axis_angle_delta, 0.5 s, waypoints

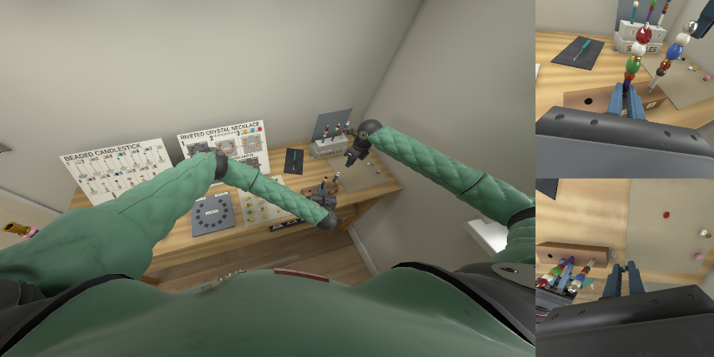R 671 -431 159, 1 0 -100, 53 -85 0, 13. L 590 -297 71, 92 -20 -33, -21 -98 0, 10. Base. Camera 134 -11 846, 56 -2 -83, -4 -100 0

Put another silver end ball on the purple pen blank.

right position: -5.5 10.2 4.2; rotation: 0.64 0.77 -0.03 0.3; gripper: 1.0
left position: 0.0 0.0 -0.2; rotation: 0.48 0.88 -0.02 0.3; gripper: 0.1
base: 0.0 0.0 0.0
